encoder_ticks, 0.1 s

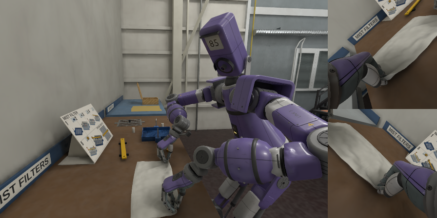R joints 99 36 -107 128 25 -75 90, 408 -31 21, 0 0 -100, 96 27 0, 0, tips 15 36 124, 21 50 125, 4 48 125, -13 47 122. L joints 34 80 -37 127 40 -44 43, 408 282 22, 0 0 -100, -97 25 0, 0, tips 15 -36 125, 21 -48 125, 4 -52 125, -13 -47 122. Torso joints 445. Base. Camera 490 782 465, -9 -98 -19, -100 9 0
3172,2455,829,3500,2337,1192,3077,0,15,36,124,21,50,125,4,48,125,-13,47,122,2432,2958,1629,3491,2501,1544,2536,0,15,-36,125,21,-48,125,4,-52,125,-13,-47,122,445,0,0,2048

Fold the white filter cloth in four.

3172,2453,829,3500,2338,1191,3078,0,16,50,120,20,42,123,4,46,123,-13,48,122,2431,2960,1629,3491,2503,1545,2536,0,16,-53,120,20,-41,122,4,-47,123,-13,-48,121,445,0,0,2048
